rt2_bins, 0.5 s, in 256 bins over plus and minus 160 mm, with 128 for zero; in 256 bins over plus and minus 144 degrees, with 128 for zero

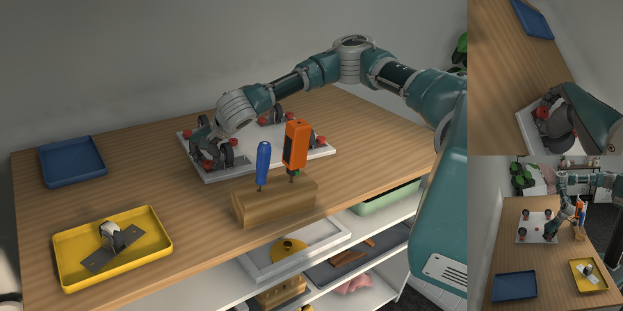R 608 -121 35, -1 -22 -98, 100 -2 -1, 24, tips 15 28 124, 23 67 125, 6 67 124, -10 40 65, -22 39 59. Base. Camera 128 501 557, 46 -71 -54, -83 -55 3

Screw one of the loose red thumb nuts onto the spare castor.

0 128 128 128 128 128 128 239 131 145 120 127 120 125 127 120 125 128 128 127 128 128 126 128 128 128
